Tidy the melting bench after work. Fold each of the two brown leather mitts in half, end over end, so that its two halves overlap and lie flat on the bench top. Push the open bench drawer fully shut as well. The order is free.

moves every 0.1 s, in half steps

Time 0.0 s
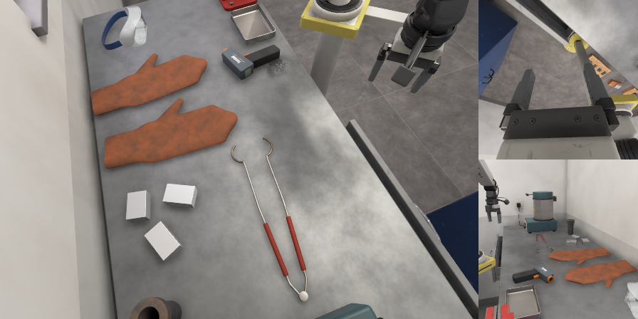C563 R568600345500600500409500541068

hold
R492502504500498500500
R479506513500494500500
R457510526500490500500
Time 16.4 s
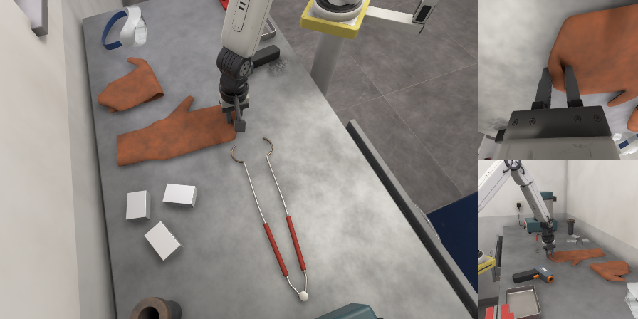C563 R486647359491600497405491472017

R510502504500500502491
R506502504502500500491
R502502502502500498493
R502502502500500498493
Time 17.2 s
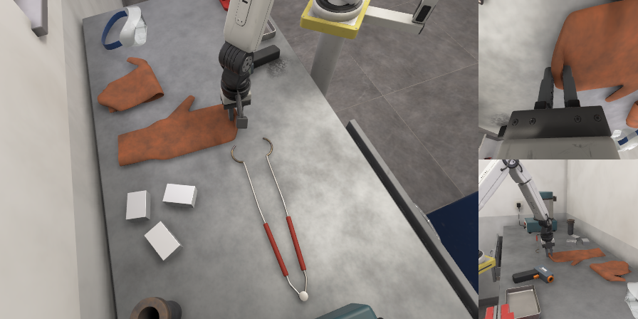C563 R487643360491600497405490471012

R488428497
R476420493500500502500
R465420490
R455424486500500502500
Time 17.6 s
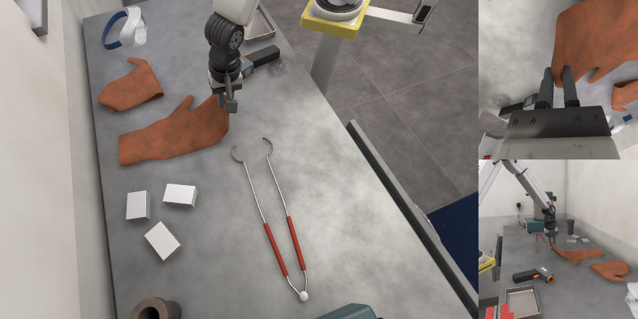C563 R481626358490599497405490471012

R447430484498500502500
R437440481498500504500
R429448479
R425460477500500502500
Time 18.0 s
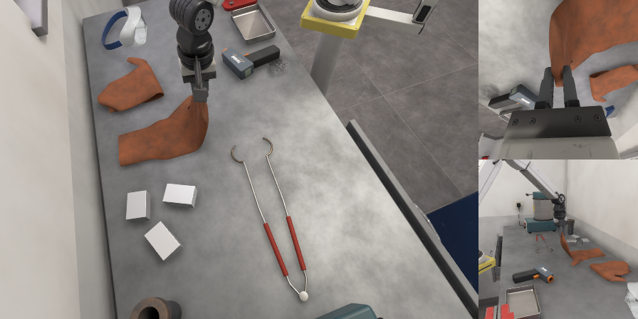C563 R467614354488599496405488472012

R419472476500500504500
R415486474
R415498476498500504500
R417510476
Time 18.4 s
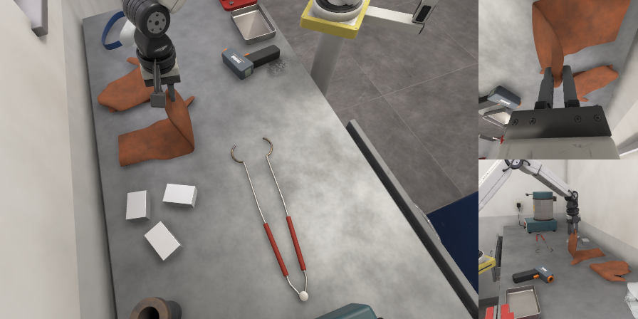C563 R449612348486599496405485472012

R417522476
R423534478498500504500
R433538479
R451532484
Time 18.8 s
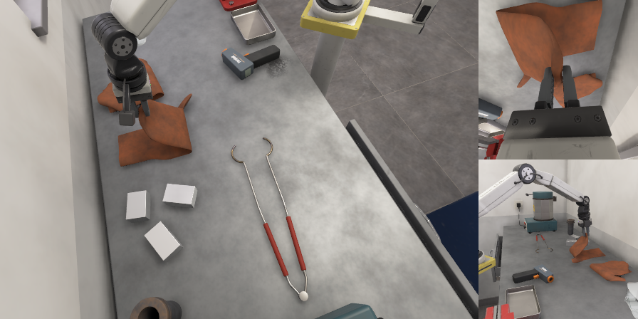C563 R434619344484599495406484472012

R469522489
R486510495
hold
R500500500500500502500
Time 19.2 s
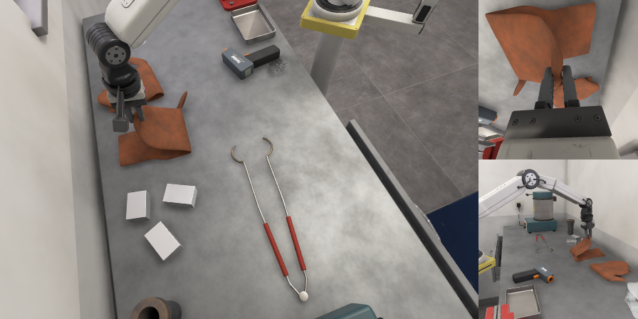C563 R431621343484599495406483472012

R500500500
hold
hold
R488510497498500504500
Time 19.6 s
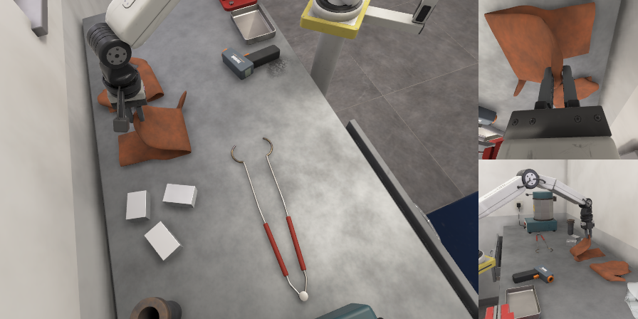C563 R431621343483598495406483472012

R472524491498500508500
R455542488496500510500
R447552486495500512500
R451556488496500510500
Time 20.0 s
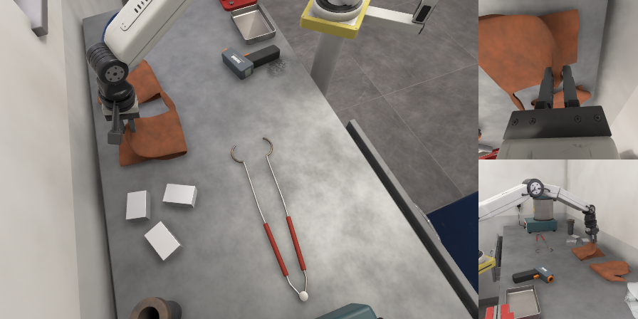C563 R421630340476597492407474472012

R459552490498500506500
R470542493
R478530495500500502516
R482516495
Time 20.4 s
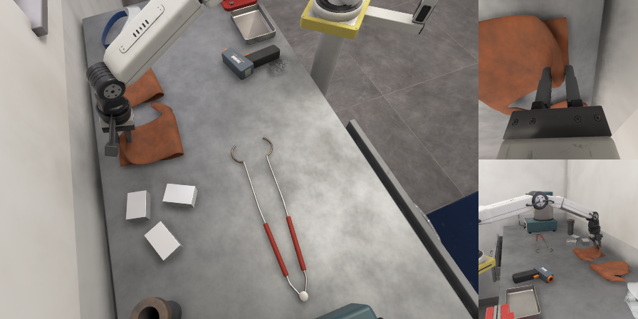C563 R416638339474596492408473472018

R482506493500500500540
R482498493500500500534
R480494493
R482486495
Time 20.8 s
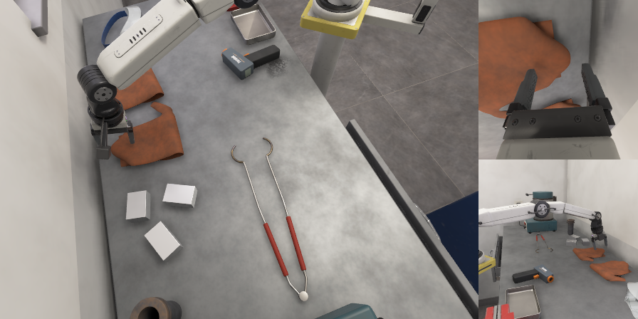C563 R411638337474596492408472472062

R488484497
R494488498
hold
hold
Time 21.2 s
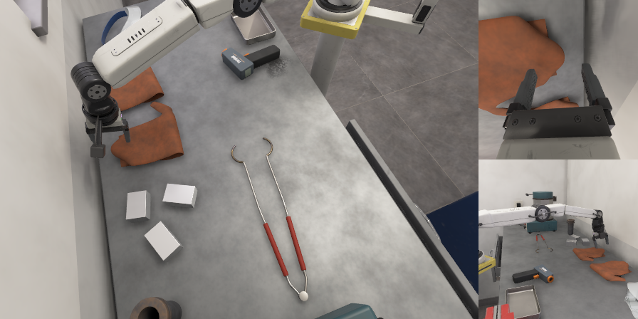C563 R410636337474596492408473472062

hold
R502484500
R504472500500500500497
R514468499
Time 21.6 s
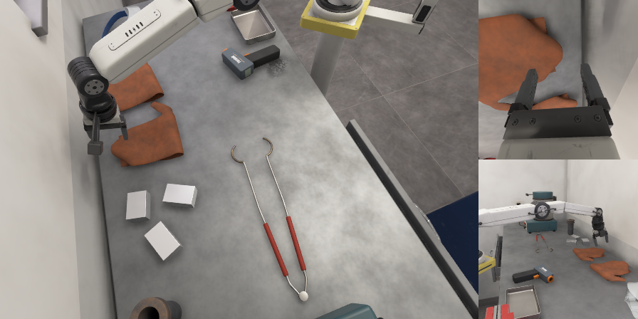C563 R410632337474596492408472472059

R526474499
R532476499
R538482500500500502496
R550490502498500502500
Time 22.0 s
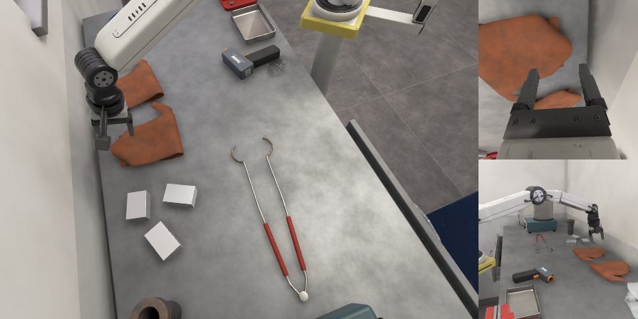C563 R418627337473596492408471472055

R562498501498498502500
R570502499500498502496
R582502500500498504500
R594504502498500504495
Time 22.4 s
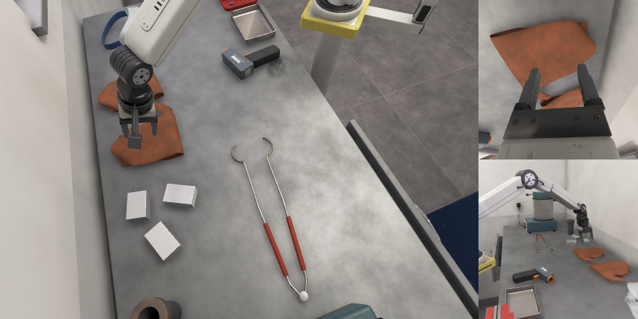C563 R434627337470595491409469471046

R604504501498500504500
R610506499500498504496
R610506499500498502500
R610506501498498502495
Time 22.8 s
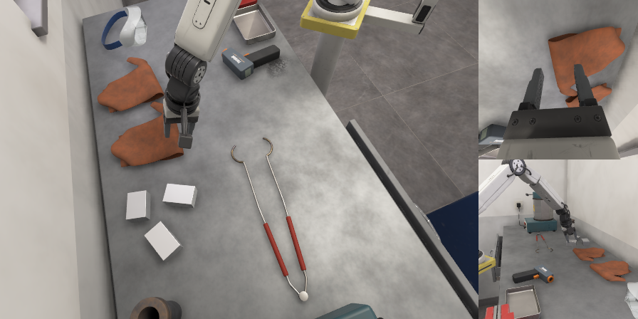C563 R457628337468594489411466471037

R610504501498500504500
R612504501498500504496
R610506501500498504500
R610506501500498504496
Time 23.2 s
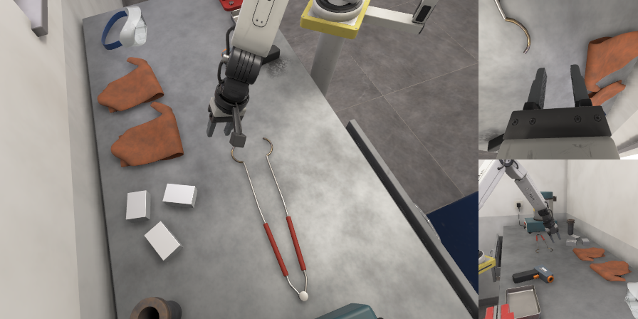C563 R478629337465593488412463471033

R610504499498500504500
R610504499498500502495
R610506499498500502500
R608504501498500504496
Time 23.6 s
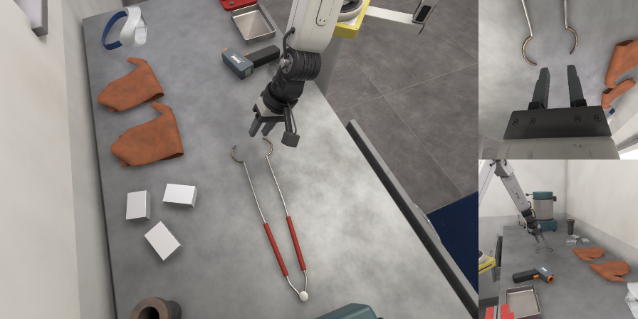C563 R505630337462591487414459470020

R608504501498500504500
R610504499498498504495
R610506499498498504500
R610504501498500504496
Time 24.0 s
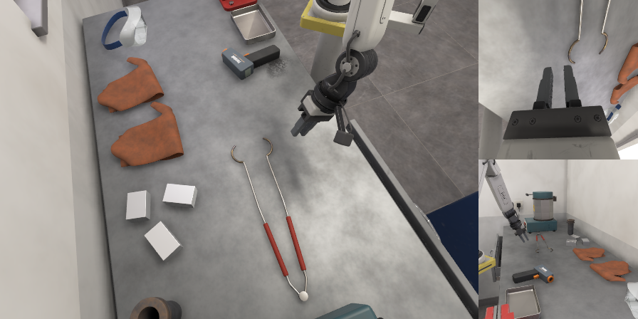C563 R528631337458590485415456470011

R610504499498500504500
R610504499500498504497
R608506501500498502500
R608506499498500502500
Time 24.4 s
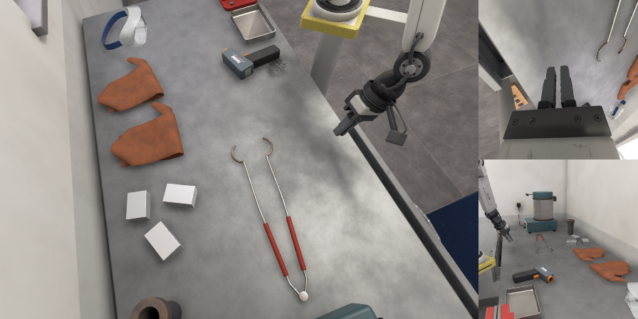C563 R552632337456588484417453470006

R610506499498500504500
R608508499498498504494
R602520495498498506500
R594534488496500508500
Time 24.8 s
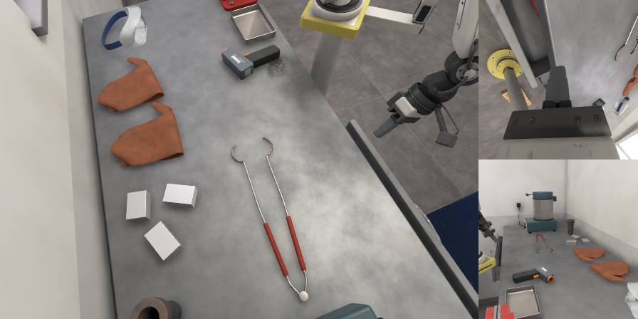C563 R572634337453586483419450470000

R583554482495500512500
R575568478495500514500
R565578479495500514500
R557584479495500514500
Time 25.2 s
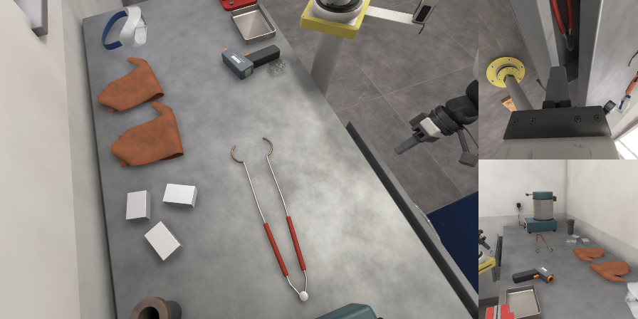C563 R590650332443580479425439472000

R539592482495498514500
R519598485495498512500
R507600488496500510500
R502596490496500510500
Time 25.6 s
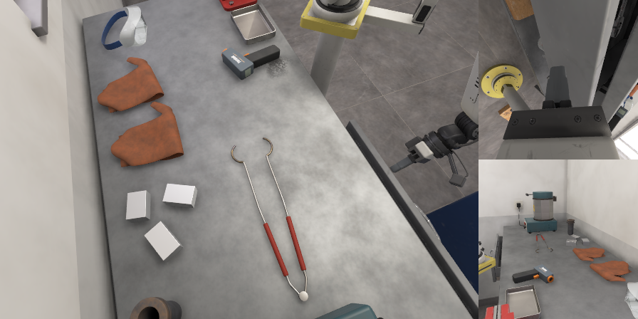C563 R594671329436573477432432474000

R500576492
R500550496498500504500
R500524498
R500508500
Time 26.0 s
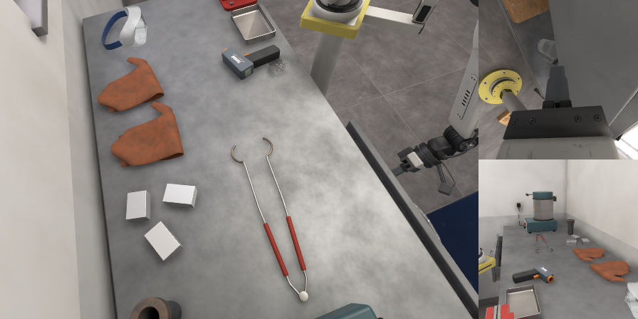C563 R594680328434571476434429475000

hold
hold
R492500496498500502500
R484500493498500504500
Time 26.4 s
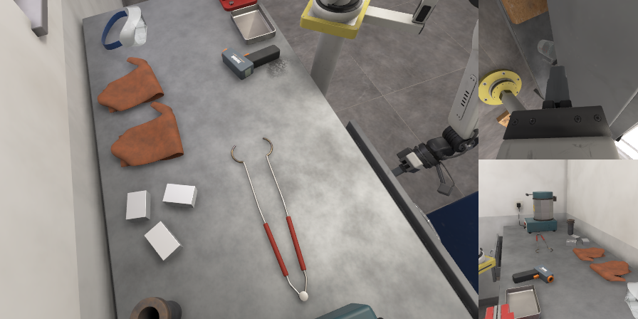C563 R593680328433570475434429476000

R474500491496500508500
R469500489496500510500
R465500488497500512500
R461500486495500514500
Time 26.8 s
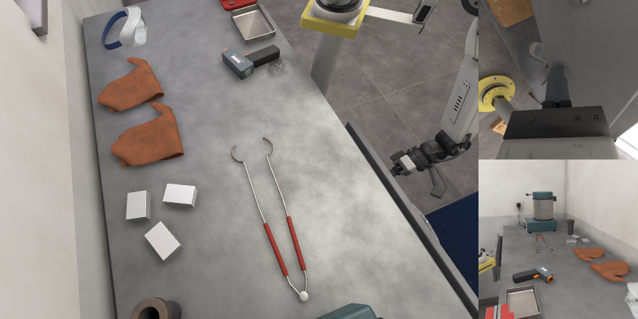C563 R587680326428564473440423477000

R449500480493500518500
R443500479491500522500
R441498479491500524500
R443498479491500522500
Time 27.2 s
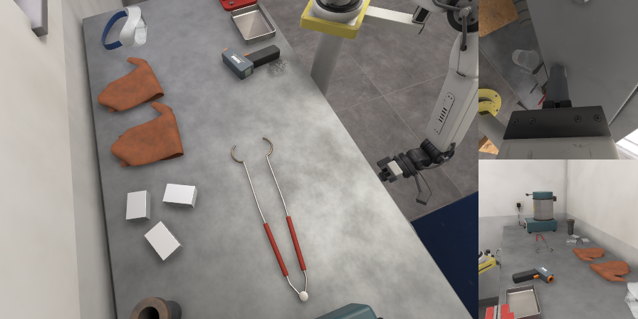C563 R576680322419551469453414482000

R445498479493500522500
R447498480493502520500
R457498484495500514500
R469496489496500510500
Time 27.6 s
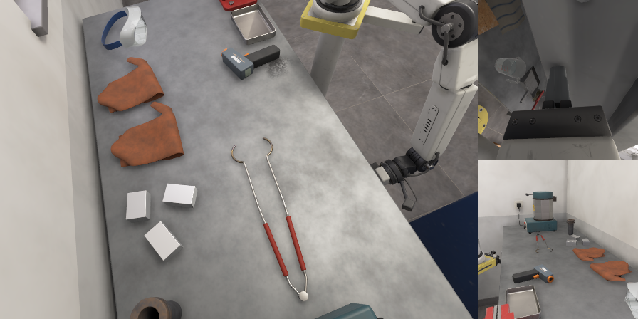C563 R567681318414540468462408486000

R484496495
hold
R494498498
hold
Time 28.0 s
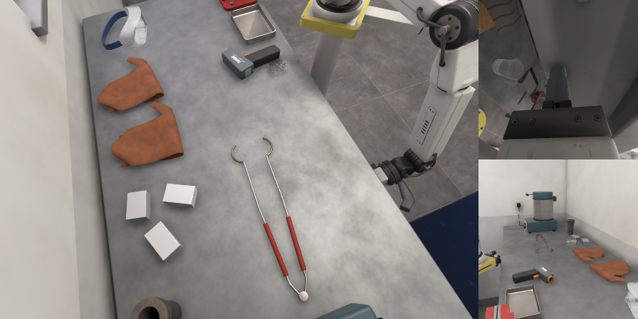C563 R566680318414538467464408486000

hold
R492498496
R488498495
R484498495
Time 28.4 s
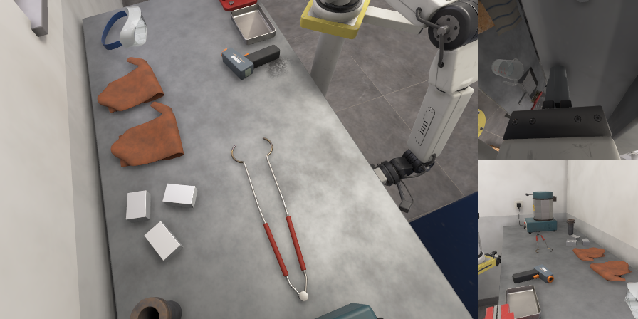C563 R565680317413538467464408486000

R484498495
R484498495
R486498495
R488498495
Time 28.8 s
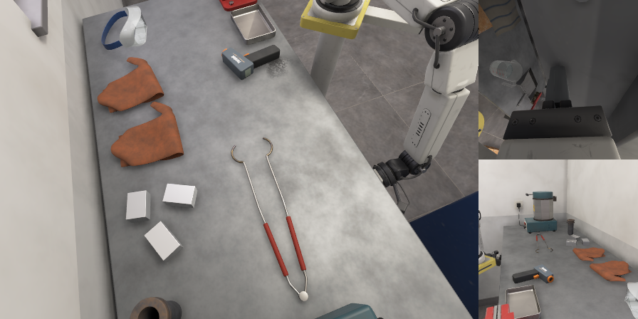C563 R562680316413538468464408486000

R488498495
R488500497
R490500496
R490500496
